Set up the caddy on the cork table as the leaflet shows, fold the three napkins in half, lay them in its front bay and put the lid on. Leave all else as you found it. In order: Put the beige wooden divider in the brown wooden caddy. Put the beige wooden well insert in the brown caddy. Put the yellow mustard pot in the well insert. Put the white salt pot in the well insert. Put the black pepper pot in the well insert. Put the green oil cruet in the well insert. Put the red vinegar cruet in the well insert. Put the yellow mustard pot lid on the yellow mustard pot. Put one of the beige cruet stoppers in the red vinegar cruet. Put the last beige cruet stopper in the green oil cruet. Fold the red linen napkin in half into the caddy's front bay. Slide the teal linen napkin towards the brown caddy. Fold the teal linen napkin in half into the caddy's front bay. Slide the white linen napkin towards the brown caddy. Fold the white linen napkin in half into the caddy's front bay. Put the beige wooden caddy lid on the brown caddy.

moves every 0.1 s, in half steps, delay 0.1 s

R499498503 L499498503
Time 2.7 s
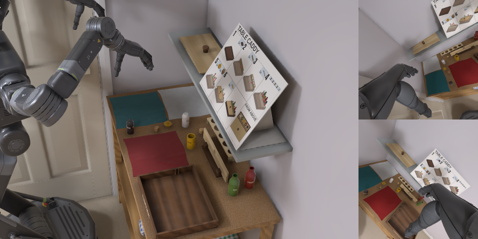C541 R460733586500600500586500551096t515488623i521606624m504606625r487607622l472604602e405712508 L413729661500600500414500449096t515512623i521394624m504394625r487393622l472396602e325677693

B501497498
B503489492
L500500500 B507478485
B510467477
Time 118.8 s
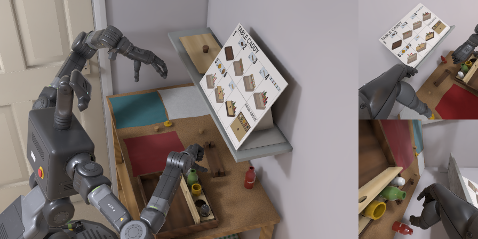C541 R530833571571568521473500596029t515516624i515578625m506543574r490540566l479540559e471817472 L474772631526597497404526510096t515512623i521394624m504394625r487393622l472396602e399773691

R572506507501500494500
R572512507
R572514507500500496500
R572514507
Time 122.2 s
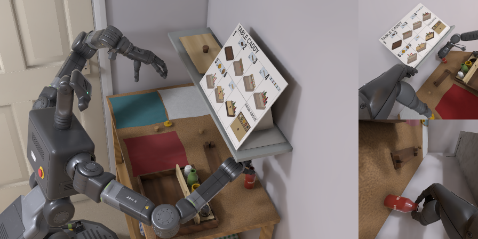C541 R576845577574564521473500596008t516529624i519560626m507543571r490540563l479540557e491827496 L474772631526597497404526510096t515512623i521394624m504394625r487393622l472396602e399773691

Rm500500497r500500497l500500498
Rt503524492m500500497r500500497l500500498
R496496500
R492486498502500499500m500500497r500501497l500501498
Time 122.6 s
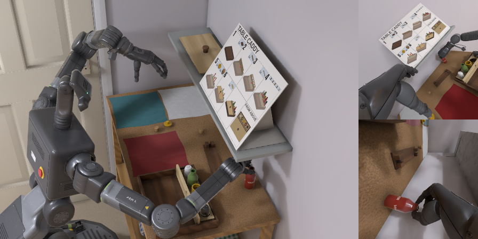C541 R576845577574564521473500596008t515529624i516560625m507543567r491540560l479540554e491827496 L474772631526597497404526510096t515512623i521394624m504394625r487393622l472396602e399773691

R487476494503500501500
R474468485m500500497l500501498
R464468475503500501500m500501498r499501499
R454472467
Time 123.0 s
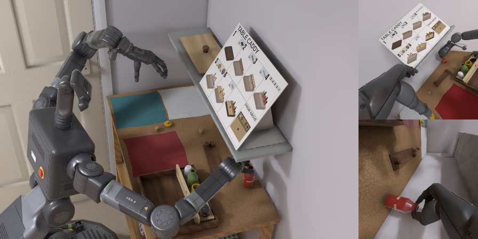C541 R574842576573564522473499596008t516529624i516560625m507543565r491541557l479541552e490826494 L474772631526597497404526510096t515512623i521394624m504394625r487393622l472396602e399773691

R453476466
R452480464m500501499r500501499l500501499
R453482466
R453482466
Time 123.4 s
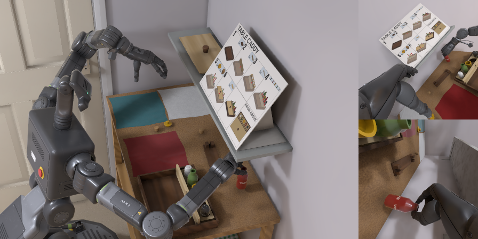C541 R564838568574564522473498596008t516529624i516560625m507545563r490542556l478542551e482823483 L474772631526597497404526510096t515512623i521394624m504394625r487393622l472396602e399773691

R451480467
R452480464
R453480466
R453482466
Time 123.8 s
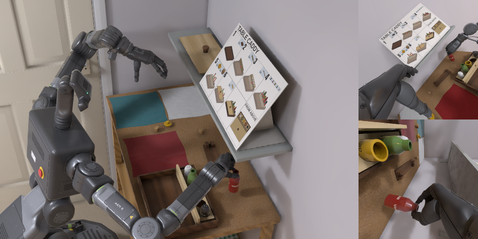C541 R555835561574564522473498596008t516529624i516560625m507545563r490542556l478542551e474820475 L474772631526597497404526510096t515512623i521394624m504394625r487393622l472396602e399773691

R453482466
R452482464
R452482464
R451484467
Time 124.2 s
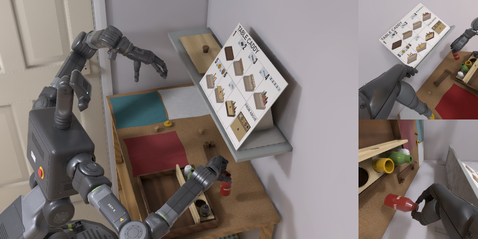C541 R548832555574564522473498596008t516529624i516560625m507545563r490542556l478542551e467817470 L474772631526597497404526510096t515512623i521394624m504394625r487393622l472396602e399773691

R451484467
R448490473e448486473
R445494480
R441498485
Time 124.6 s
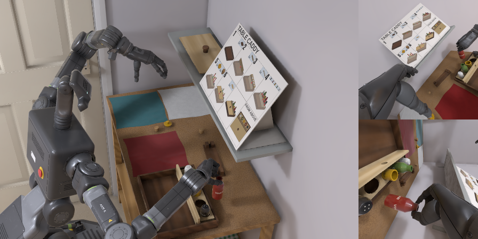C541 R537830548574564522473498596008t516529624i516560625m507545563r490542556l478542551e454812463 L474772631526597497404526510096t515512623i521394624m504394625r487393622l472396602e399773691

R441498485
R444502485
R453504489
R467508492
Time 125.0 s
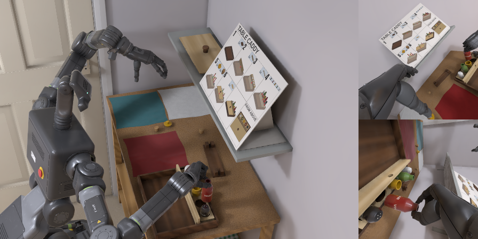C541 R527831545574564522473498596008t516529624i516560625m507545563r490542556l478542551e444809459 L474772631526597497404526510096t515512623i521394624m504394625r487393622l472396602e399773691

R479510497
R490506499
hold
hold
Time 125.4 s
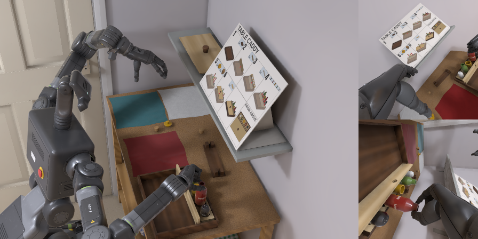C541 R524833544573564522473498596008t516529624i516560625m507545563r490542556l478542551e441808458 L474772631526597497404526510096t515512623i521394624m504394625r487393622l472396602e399773691

hold
hold
R498498501497500499500
R498502501
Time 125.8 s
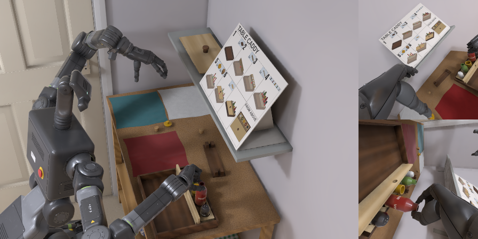C541 R524833544573564522473498596008t516529624i516560625m507545563r490542556l478542551e441808458 L474772631526597497404526510096t515512623i521394624m504394625r487393622l472396602e399773691

R498504501
R497506502499500498500
R497506502
R497506502
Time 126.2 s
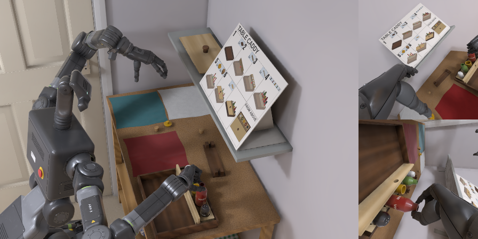C541 R524834544574564522473499596008t516529624i516560625m507545563r490542556l478542551e441808458 L474772631526597497404526510096t515512623i521394624m504394625r487393622l472396602e399773691

R498508501
R497508499
R497510499
R496508500
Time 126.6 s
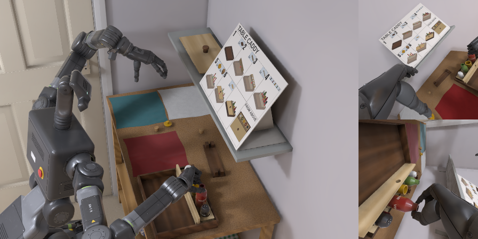C541 R524836544574564521473499596008t516529624i516560625m507545563r490542556l478542551e441808458 L474772631526597497404526510096t515512623i521394624m504394625r487393622l472396602e399773691

R497508502
R498510501
R498510501
R497510502
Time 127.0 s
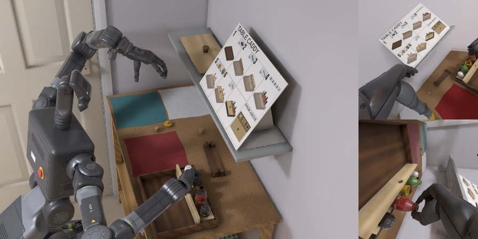C541 R524838544574564521473499596008t516529624i516560625m507545563r490542556l478542551e441808458 L474772631526597497404526510096t515512623i521394624m504394625r487393622l472396602e399773691

R497508502
R497508499
R497508499
R497506499
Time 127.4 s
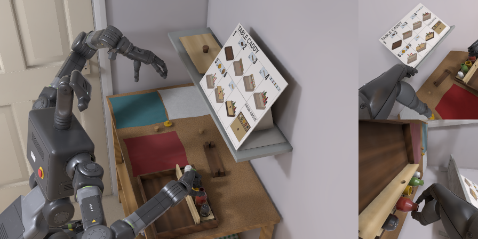C541 R524841544574564521473499596008t516529624i516560625m507545563r490542556l478542551e441808458 L474772631526597497404526510096t515512623i521394624m504394625r487393622l472396602e399773691

R497504502
R497504502
R497504502
hold
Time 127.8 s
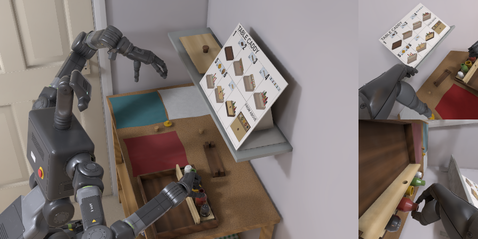C541 R524843544574564521473499596008t516529624i516560625m507545563r490542556l478542551e441808458 L474772631526597497404526510096t515512623i521394624m504394625r487393622l472396602e399773691

R497502499
R498496501
hold
R498496501
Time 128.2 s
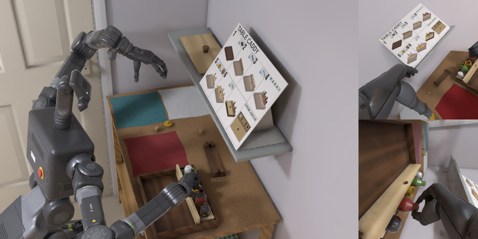C541 R524843544574564521473499596008t515529624i516560625m507545563r490542556l478542551e441808458 L474772631526597497404526510096t515512623i521394624m504394625r487393622l472396602e399773691

hold
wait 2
Rt503519494i503484494r500501500
Rt501506499i501494499
Rt500499500i499500500r500499500
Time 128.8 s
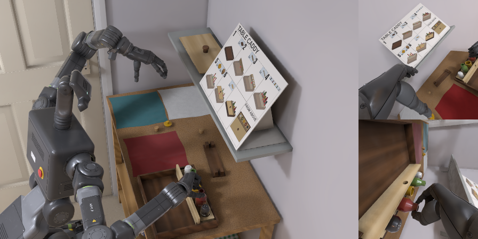C541 R524843544574564521473499596009t516529624i517560625m507545563r490543556l478542551e441808458 L474772631526597497404526510096t515512623i521394624m504394625r487393622l472396602e399773691

R497498499t500499500i499501500r500499500
Rt500498500i500501500
Rt500498500i500502500
Rt500495499i500506499m500500502r500500501l500499501
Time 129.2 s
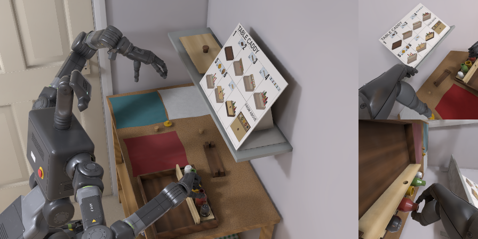C541 R524843544574564521473499596012t515527625i516563626m507545563r490542556l478542551e441808458 L474772631526597497404526510096t515512623i521394624m504394625r487393622l472396602e399773691

Rt500491500i500513499r500499504
Rt500492500m500499507l501498505
Ri500507500m500500506r500499507l501499504
Ri499502500m499500506l501499506
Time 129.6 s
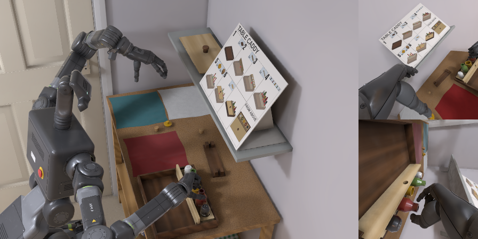C541 R524843544574564521473499596025t515519624i516574625m507545566r490541559l478541553e441808458 L474772631526597497404526510096t515512623i521394624m504394625r487393622l472396602e399773691

Rm499499505r500500504l500499504
Rr500500502
Rm500500502r500500502l500500502
Rm500500501
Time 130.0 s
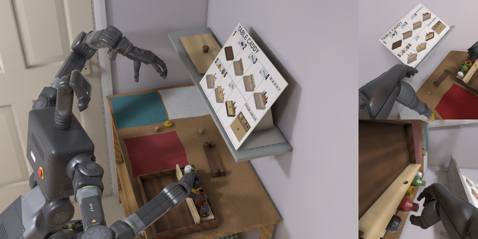C541 R524843544574564521473499596028t515517624i515576625m506543574r490540566l479539560e441808458 L474772631526597497404526510096t515512623i521394624m504394625r487393622l472396602e399773691

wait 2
R493478500
R487458501
R480440513499502506500
R474442530497506511500
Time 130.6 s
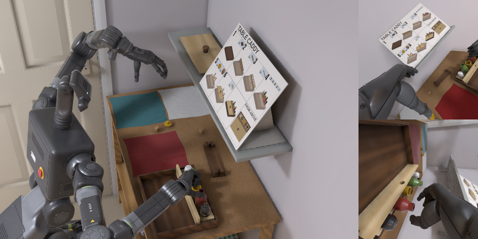C541 R522837544573565521473499596028t515517624i515576625m506543574r490540566l479539560e440807458 L474772631526597497404526510096t515512623i521394624m504394625r487393622l472396602e399773691

R473458559495510519500
R474478584494514525500
R475490600495516529500
R475494600495516529500
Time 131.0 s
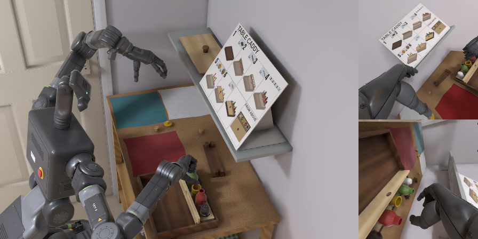C541 R517832558564576513481500598028t515517624i515576625m506543574r490540566l479539560e456810463 L473772631526597497404526510096t515512623i521394624m504394625r487393622l472396602e399773691

R476496597497518530500
R477500596496520528500e635570607
R480508597500520526500
R480518597500520523500
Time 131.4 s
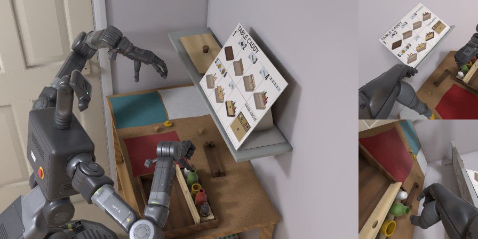C541 R512833576550587504493499600028t515517624i515576625m506543574r490540566l479539560e481823482 L474772631526597497404526510096t515512623i521394624m504394625r487393622l472396602e399773691

R481528594501520525500
R483530593500522523500
R484528595500520523500
R484528595502520522500
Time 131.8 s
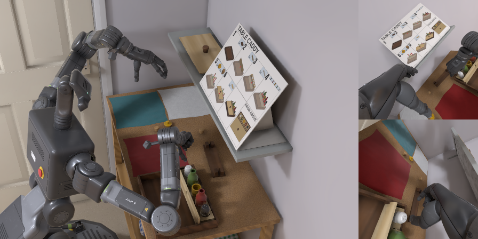C541 R509838592537593499506499600028t515517624i515576625m506543574r490540566l479539560e491828498 L474772631526597497404526510096t515512623i521394624m504394625r487393622l472396602e399773691

R484528595502520522500
R484528592502520522500
R481522594502518518500
R478518594504514514500
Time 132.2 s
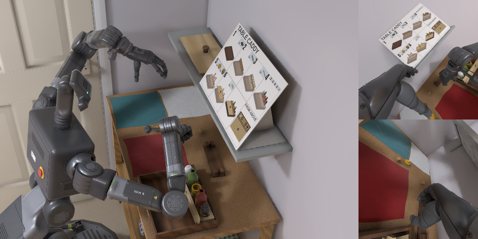C541 R505845613520598495521500598028t515517624i515576625m506543574r490540566l479539560e499832523 L474772631526597497404526510096t515512623i521394624m504394625r487393622l472396602e399773691

R476514595504512510500
R476516595504510510500e506504586
R476514595505510508500
R478514594505510508500
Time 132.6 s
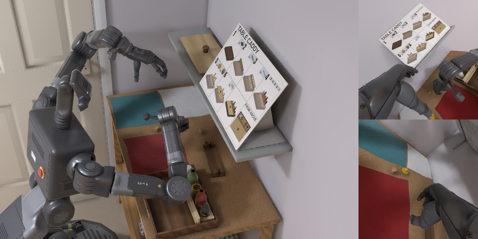C541 R501848631513599496528500596028t515517624i515576625m506543574r490540566l479539560e501833540 L474772631526597497404526510096t515512623i521394624m504394625r487393622l472396602e399773691

R476512595505510508500
R478514594503510508500
R477514592503510508500
R477514592505510508500
